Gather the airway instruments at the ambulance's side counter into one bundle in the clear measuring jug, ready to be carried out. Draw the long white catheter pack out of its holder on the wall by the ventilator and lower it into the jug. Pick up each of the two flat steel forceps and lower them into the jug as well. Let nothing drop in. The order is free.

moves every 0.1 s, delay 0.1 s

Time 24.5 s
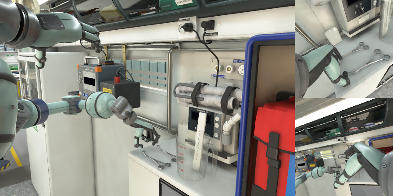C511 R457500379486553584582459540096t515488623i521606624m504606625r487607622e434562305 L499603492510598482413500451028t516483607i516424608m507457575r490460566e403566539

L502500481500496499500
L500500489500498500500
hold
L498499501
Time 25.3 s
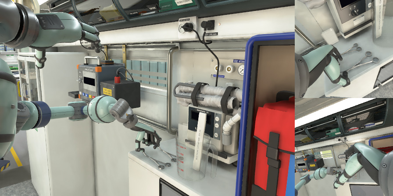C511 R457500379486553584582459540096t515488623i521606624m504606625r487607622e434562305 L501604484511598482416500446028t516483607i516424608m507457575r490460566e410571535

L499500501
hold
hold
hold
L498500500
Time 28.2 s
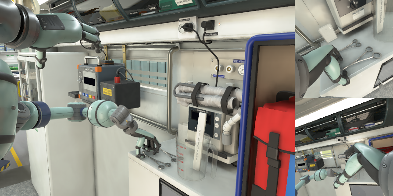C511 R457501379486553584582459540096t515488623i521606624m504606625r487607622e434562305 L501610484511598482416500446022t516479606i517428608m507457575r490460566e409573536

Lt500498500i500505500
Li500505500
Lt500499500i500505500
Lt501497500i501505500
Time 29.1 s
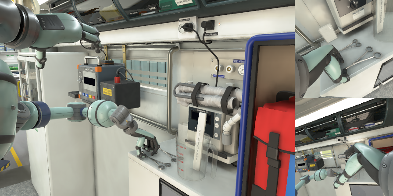C511 R457501379486553584582459540096t515488623i521606624m504606625r487607622e434562305 L501610484511598482416500446013t517475606i518437608m507457575r490460566e409573536

Lt500493498i501507497m500500497
L498502501t500495498i501507497m500500497r500500497
Lt500494497i502508496m500500497r500500497
Lt500493497i502509495m500500497
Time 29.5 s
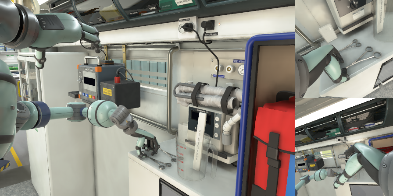C511 R457501379486553584582458540096t515488623i521606624m504606625r487607622e434562305 L501610484511598482416500446011t518472606i518436608m507456570r490460562e409573536

L499501501t500493497i502511495m500500497r500500497
Lt500491496i502512494m500500497
Lm500500497r500499497
Lm500500497
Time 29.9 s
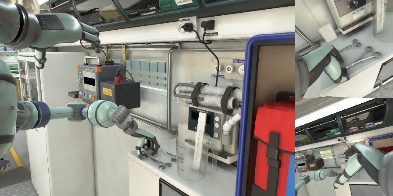C511 R457501379486553584582459540096t515488623i521606624m504606625r487607622e434562305 L501610484511598482416500446011t518472606i518436608m507456566r490459559e409573536

Lm500500497r500499498
hold
L498497501m500499498r500499499
L499491500
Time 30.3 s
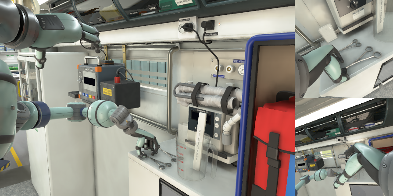C511 R457501379486553584582459540096t515488623i521606624m504606625r487607622e434562305 L501610484511598482416500446011t518472606i518436608m507456563r490459557e409573536

L499484500t500493497i502511495r500499499
L499481500501500500500t499497498i501507497m500499500r500499499
L498478500502501500500t500498498i501506497
L498475499503502501500
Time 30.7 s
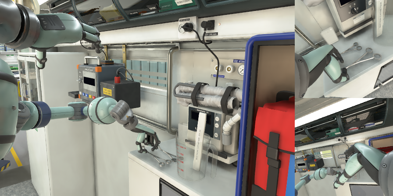C511 R457501379486553584582459540096t515488623i521606624m504606625r487607622e434562305 L501604484511598483415500447012t517472607i518436608m507455562r490457556e410572535

L499469499504504502500
L500464499505505503500
L500461499507506504500i501507497
L499460498507507504500t499497498i501508497
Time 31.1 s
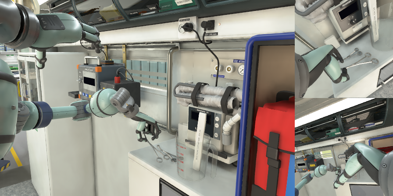C511 R457501379486553584582459540096t515488623i521606624m504606625r487607622e434562305 L501591484506599490412501452012t518472606i518435608m507455563r490457556e415571533

L500461497507508503500t500495498i502509496
L500462496508510502500t500494497i502510495
L501465495509512502500t500493496i502511494
L503467494509513501500t500491496i502512494
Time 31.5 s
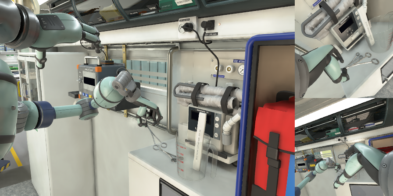C511 R457501379486553584582459540096t515488623i521606624m504606625r487607622e434562305 L501575483501600501407502464012t517472607i518436608m507455563r490457556e424567528

L504471492510515501500e524488481
L504474491510516500500e520488484
L504476490509516499500
L504477490509516499500
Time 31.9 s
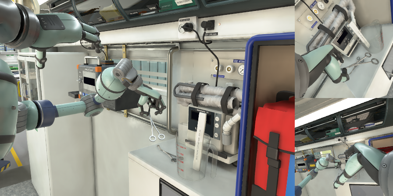C511 R457501379486553584582459540096t515488623i521606624m504606625r487607622e434562305 L504563480502599515401504486012t517472607i518436608m507455563r490457556e430561523

L504475490509517499500
L504476490509517499500
L504477490509516499500
L504477491509516500500
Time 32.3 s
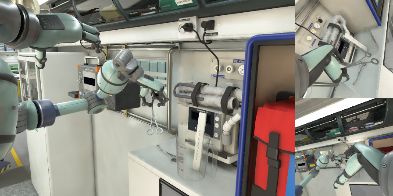C511 R457501379486553584582459540096t515488623i521606624m504606625r487607622e435562305 L507552476509595529401505515012t517472607i518436608m507455563r490457556e436556518

L504478490509516500500
L505478490509516499500
L507481489509517498500
L511484487509516497500
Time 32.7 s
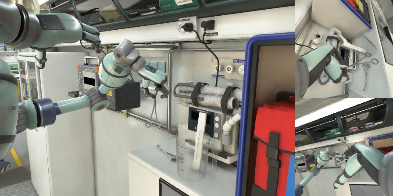C511 R457501379486553584582459540096t515488623i521606624m504606625r487607622e435562305 L510544472517591537407502535012t517472607i518436608m507455563r490457556e439552514

L516490484509516496500
L521494482509516494500
L525499480509515493500
L527502479508515493500
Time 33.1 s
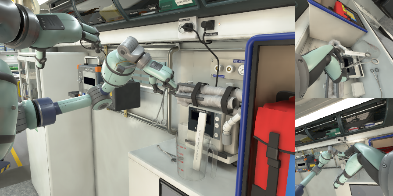C511 R457501379486553584582459540096t515488623i521606624m504606625r487607622e435562305 L519540466532584544418502557012t517472607i518436608m507455563r490457556e442550510

L528504479508515492500
L529503480508515492500e513503481
L528503480508515492500e513502480
L526502481508514492500e511503482
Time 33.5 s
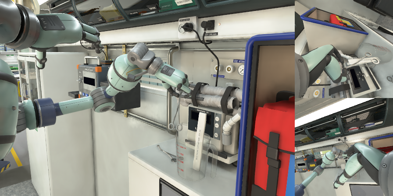C511 R457500379486553584582459540096t515488623i521606624m504606625r487607622e435562305 L533541457550574544432502574012t517472607i518436608m507455563r490457556e446551504

L521504484506512494500e512506480
L515500488504509495500e509503484
L508502493503506497500
hold
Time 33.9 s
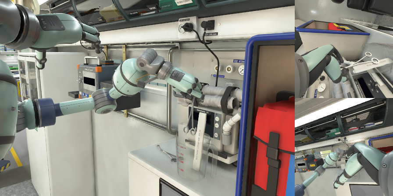C511 R457501379486553584582459540096t515488623i521606624m504606625r487607622e434562305 L543543450563566541446500584012t517472607i518436608m507455563r490457556e449552500

L498498500
hold
hold
hold
hold
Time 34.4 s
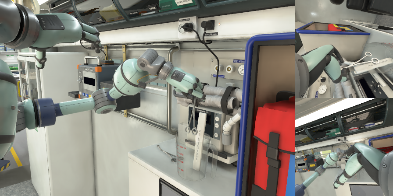C511 R457501379486553584582459540096t515488623i521606624m504606625r487607622e434562305 L543543450563566541446500584012t517472607i518436608m507455563r490457556e449552500

L497499500
hold
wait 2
L498511500499500501500
L498525499498500502500
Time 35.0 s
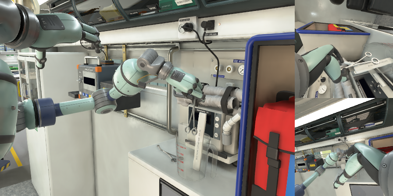C511 R457501379486553584582459540096t515488623i521606624m504606625r487607622e434562305 L542543450563566541446500584012t517472607i518436608m507455563r490457556e449552500

L498536499498500504500
L498540498497500504500
L498540499498500503500
L498536499498501502500
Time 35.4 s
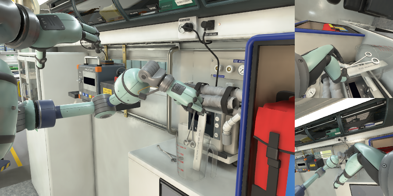C511 R457501379486553584582459540096t515488623i521606624m504606625r487607622e434562305 L542559449560570539446500584012t517472607i518436608m507455563r490457556e447561503

L497532499
L498531500
L498528500
L498523500
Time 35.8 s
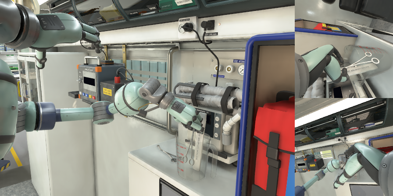C511 R457501379486553584582459540096t515488623i521606624m504606625r487607622e434562305 L542571449559571537447500585012t517472607i518436608m507455563r490457556e446566505

L498512500
hold
hold
hold
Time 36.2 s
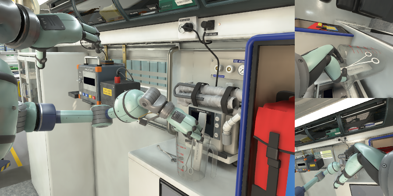C511 R457501379486553584582459540096t515488623i521606624m504606625r487607622e434562305 L542578449559571537447500585012t517472607i518436608m507455563r490457556e445570506

hold
L498499500
L499501500
L499503499
L499504499
L498503499
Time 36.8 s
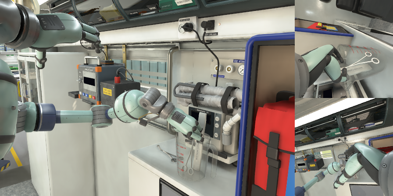C511 R457501379486553584582459540096t515488623i521606624m504606625r487607622e434562305 L542579449559571537447500585012t517472607i518436608m507455563r490457556e445570506

L498503500
L498504500
R498500500 L498499500
hold
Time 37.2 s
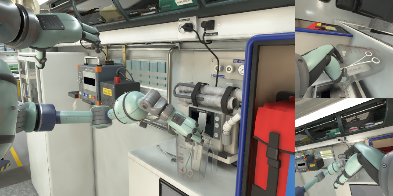C511 R457501379486553584582459540096t515488623i521606624m504606625r487607622e434562305 L542580449559571537447500585012t517472607i518436608m507455563r490457556e444571506

hold
hold
hold
hold
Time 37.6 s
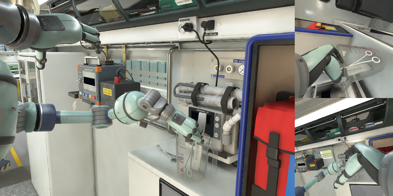C511 R457501379486553584582459540096t515488623i521606624m504606625r487607622e434563305 L542580449559571537447500585012t517472607i518436608m507455563r490457556e444571506

hold
Lt500493496i502510495
Lt500497499i501504499
Lt500501500i500499500
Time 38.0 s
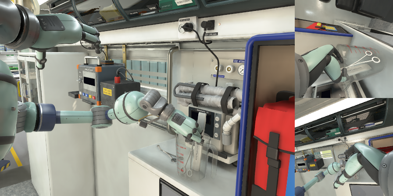C511 R457501379486553584582459540096t515488623i521606624m504606625r487607622e434563305 L542580449559571537447500585012t517472607i518436608m507455563r490457556e444571506

hold
Lt500501500
L499499500t500501500i500499500
Lt500503500i500497500
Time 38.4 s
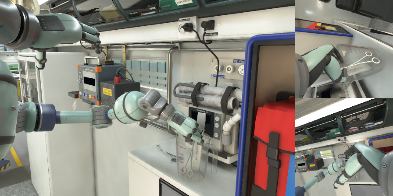C511 R457501379486553584582459540096t515488623i521606624m504606625r487607622e434563305 L542580449559571537447500585014t517474607i517434608m507455563r490457556e444571506

Lt499504500
Lt499502500i499497500
Li499498499
L497498500t500501500i499497499
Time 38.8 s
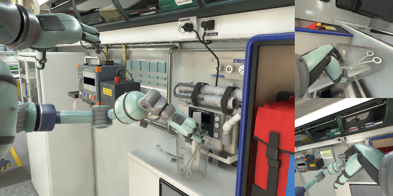C511 R457501379486553584582459540096t515488623i521606624m504606625r487607622e434563305 L543580449559571537447500585017t517476607i517432608m507455563r490457556e445571506

L496490499
L494481498t500502500i499497500
L493476497m500500501r500500501
L493476497i500499500m500501505r500502505
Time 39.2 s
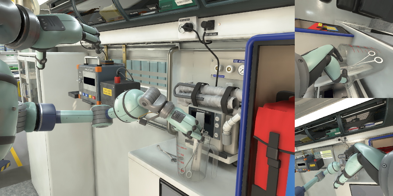C511 R457501379486553584582459540096t515488623i521606624m504606625r487607622e434563305 L541575448559571537447500585020t516477607i517429607m507455563r490457556e445568505

L493472496i500501500m500501506r500503506
L491467496500499500500t500501500i500499500m500500506r500503507
L488462498499497501500m500500506r500501506
L486461501497495501500m500501505
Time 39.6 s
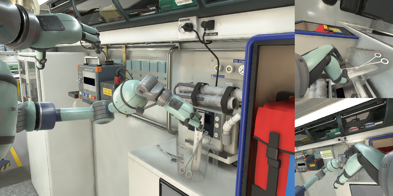C511 R457501379486553584582459540096t515488623i521606624m504606625r487607622e434563305 L539565447559571538446500584020t517477607i517429607m507456568r490460562e447564504

L485471509494491502500t500501499m500501504
L485487518492486504500t500502500i500499500
L485497523491483505500
L486500524491483504500
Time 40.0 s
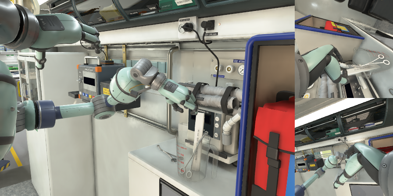C511 R457501379486553584582459540096t515488623i521606624m504606625r487607622e434563305 L533554451549577540433505574022t517479606i517427607m507456574r490460566e446559505

L486501524491484504500
L485500523491484504500t500501500i500499500
L485499523491483504500
L486500523491483505500e498498503
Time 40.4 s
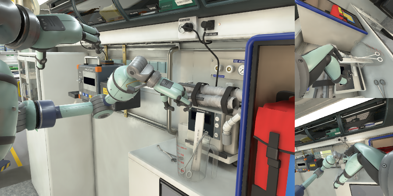C511 R457501379486553584582459540096t515488623i521606624m504606625r487607622e434563305 L528554460537584539419509558023t517479607i517427607m507456574r490460566e444559508

L486500524490484505500t500501500
L486500524490484504500i500499500
L485501524491483504500
L485500524491483504500t499501500
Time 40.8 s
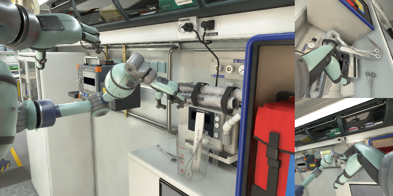C511 R457501379486553584582459540096t515488623i521606624m504606625r487607622e434563305 L522555470522591534407510535024t517481607i517426608m507456574r490460566e441558513

L486500524491484504500
L486500524491484505500t500502500i500499500
L486503524490483504500t500501500
L487507523490483503500t500501500
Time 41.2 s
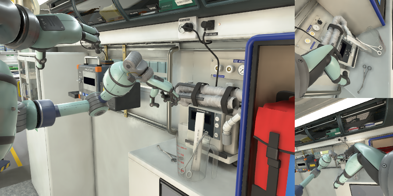C511 R457501379486553584582459540096t515488623i521606624m504606625r487607622e434563305 L516556480509596526401506510026t516482607i517425608m507456574r490460566e437559517

L490514523490484502500
L493521521489485501500
L496531520488485500500
L499538518487485498500
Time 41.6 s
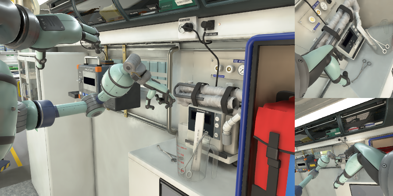C511 R457501379486553584582459540096t515488623i521606624m504606625r487607622e434563305 L511563490501600509402502482027t516482607i517424608m507456574r490460566e430564524

L502545517487486497500
L503548516488487496500
L503549515488487496500e484517508
L503548514489488496500
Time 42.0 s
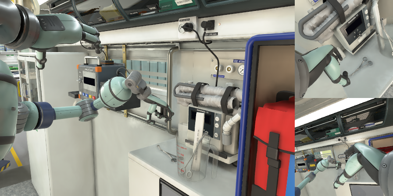C511 R457501379486553584582459540096t515488623i521606624m504606625r487607622e434563305 L513580495504600493407501464027t516482607i517424608m507456574r490460566e422570529

L504545511492491497500
L505541508496495498500
L505532506
L503524505
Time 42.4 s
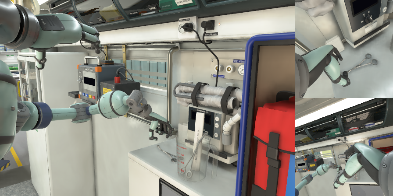C511 R457501379486553584582459540096t515488623i521606624m504606625r487607622e434563305 L515599499509598482412500452027t516482607i517424608m507456574r490460566e414574533

L500514502
hold
L498499501
hold
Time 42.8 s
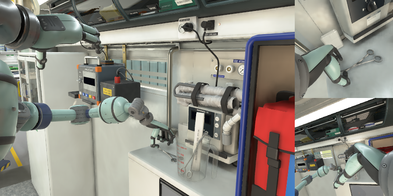C511 R457501379486553584582459540096t515488623i521606624m504606625r487607622e434563305 L517607500510598482412500452027t516482607i517424608m507456574r490460566e413576533

hold
L499501500499500499500
L499503499499501499500
L499504499499502500500
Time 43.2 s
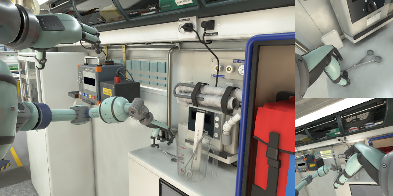C511 R457501379486553584582459540096t515488623i521606624m504606625r487607622e434563305 L517607500510598482412500452027t516482607i517424608m507456574r490460566e413576533

L499503500
L499504500500501500500
L499504500
L499504500
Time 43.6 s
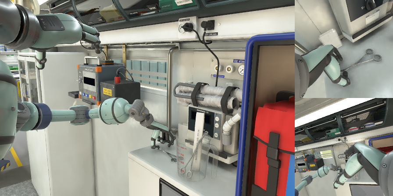C511 R457501379486553584582459540096t515488623i521606624m504606625r487607622e434563305 L517609500509598481411500454027t516482607i517424608m507456574r490460566e413576533

L498504501
L498505501
L498504501500500499500
R498500500 L498499500500500500500
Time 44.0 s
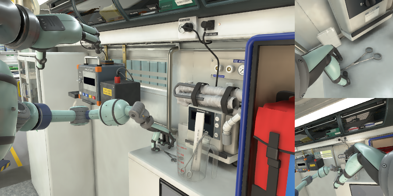C511 R457501379486553584582459540096t515488623i521606624m504606625r487607622e434563305 L517610500510598481411500454027t516482607i517424608m507456574r490460566e413577533

hold
hold
L498500501
hold
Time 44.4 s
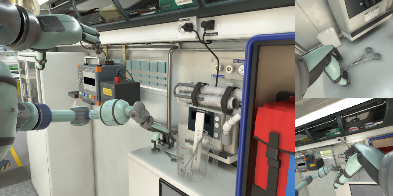C511 R457501379486553584582459540096t515488623i521606624m504606625r487607622e434563305 L517610500509598481411500454027t516482607i517424608m507456574r490460566e413577533

hold
Lt500499500i500501500
L499499501500500499500t500495500i500504500
Li500505500
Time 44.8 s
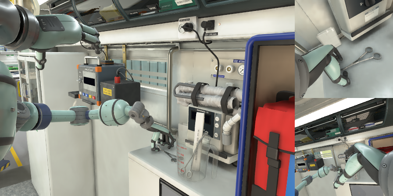C511 R457501379486553584582459540096t515488623i521606624m504606625r487607622e434563305 L517610500509598481411500454027t516482607i517424608m507456574r490460566e413577533

L498499501i500505500
Lt501498500i501505500
Li501505500
Li501505500
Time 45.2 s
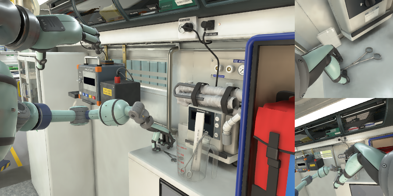C511 R457501379486553584582459540096t515488623i521606624m504606625r487607622e434563305 L517610500510598481411500454019t516477607i517430608m507456574r490460566e412577533

Lt500497500i500505500
Lt500496499i500505500
Lt500495500i500505500
L498500501t500498499i500502499
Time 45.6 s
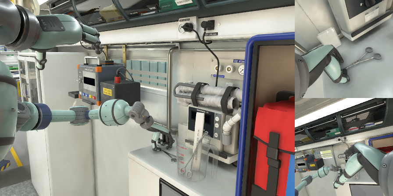C511 R457501379486553584582459540096t515488623i521606624m504606625r487607622e434563305 L517610500510598481411500454014t517475607i518436608m507456574r490460566e412577533

L498501501t500494498i501506497m500500497r500499498
L498502501t501489495i502510494r500500497
Lm500500497
Lt501488495i502513494m500500497r500500497
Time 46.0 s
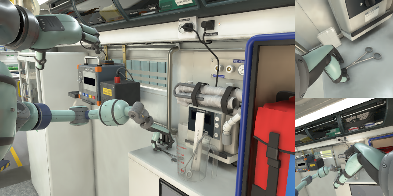C511 R457501379486553584582459540096t515488623i521606624m504606625r487607622e434563305 L517610500510598481411500454012t517473606i518436608m507456571r490460563e412577533

Lt501489496m500500497r500500497
Lm500500497
L499502501m500500497r500499497
hold
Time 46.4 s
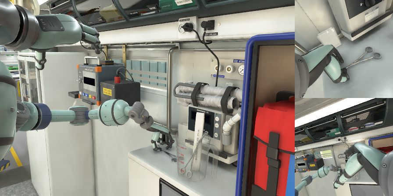C511 R457501379486553584582459540096t515488623i521606624m504606625r487607622e434563305 L517610500510598481411500454012t517473607i518436608m507456568r490460560e412577533

Lm500500497r500499497
hold
hold
L499497500m500499498r500499499
L499491499
